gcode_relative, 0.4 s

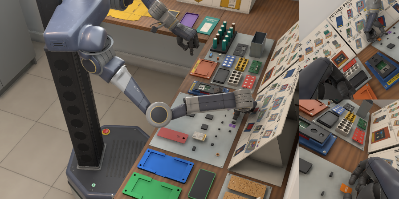R 605 -156 770, -13 6 -99, 40 92 1, 8, tips 18 31 106, 18 63 108, 6 43 74, -10 40 66, -22 39 60. L 409 116 876, 28 -14 -95, -85 42 -32, 0, tips 21 -44 81, 17 -48 125, 6 -44 74, -10 -40 66, -22 -38 59. Base. Camera 439 -1351 1992, -11 72 -69, 99 10 -6

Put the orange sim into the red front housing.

T1 G91 G1 X10.4 Y-4.0 Z20.3 A0.0 B0.0 C0.0 S7.6
